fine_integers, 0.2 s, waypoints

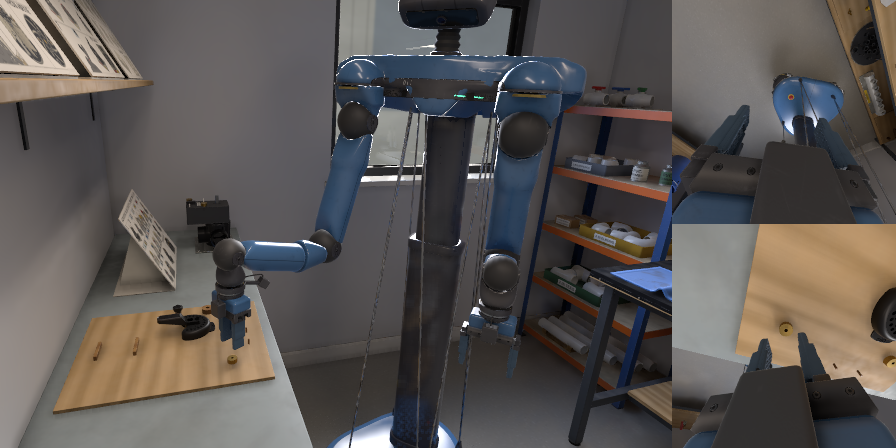R 492 -337 939, 0 0 -100, -26 -97 0, 39. L 299 236 954, 0 0 -100, 0 -100 0, 94. Base. Camera 1229 299 1541, -86 -42 -30, -45 89 4
49223,-33662,93891,31114,-4142,44,3937,29926,23566,95377,31412,47,42,9400,0,0,0

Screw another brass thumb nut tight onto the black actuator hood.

49037,-33662,90963,31133,-4144,25,3937,29968,23387,95406,31430,49,35,9400,-1,-40,-3
